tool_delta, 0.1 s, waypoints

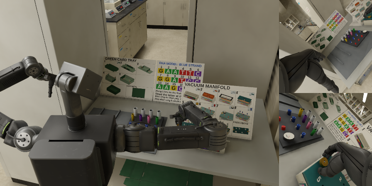R 186 876 1125, 0 100 0, -8 0 100, 34, tips 12 16 104, 20 62 105, 5 64 105, -9 34 52, -18 32 48. L -446 606 1095, 0 100 0, -46 0 -89, 81, tips 13 10 103, 18 -89 104, 3 -90 105, -11 -90 102, -24 -88 86. Base. Camera 1780, -2 50 86, 100 4 0

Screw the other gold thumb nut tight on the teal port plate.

R499500500500500430499t500499500i500500500m500499500r500500503l500500500 L500500500500500499500 B500500500
